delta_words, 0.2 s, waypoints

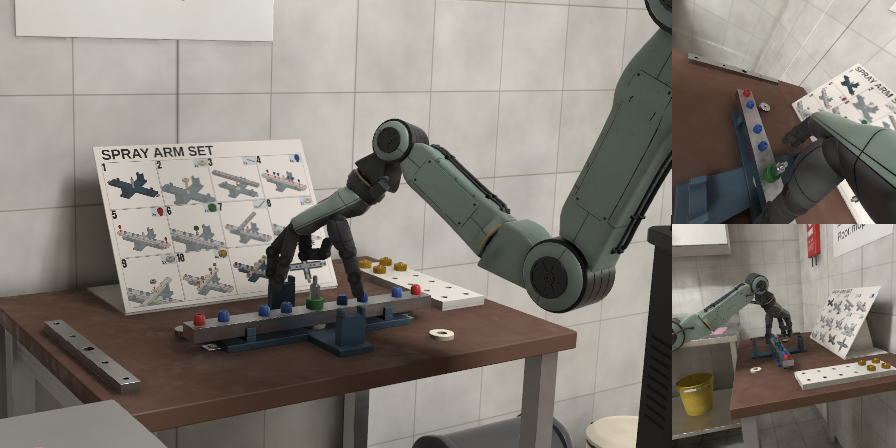R -19 407 1581, 0 100 0, -97 0 24, 115, tips 20 -13 148, 30 120 151, 8 125 149, -13 49 79. Base. Camera 487, 1 19 98, 100 -3 0

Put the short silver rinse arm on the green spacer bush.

R right 3 away 4 tipaway 0t501500500i500505498m500500500r500500500 B500500507
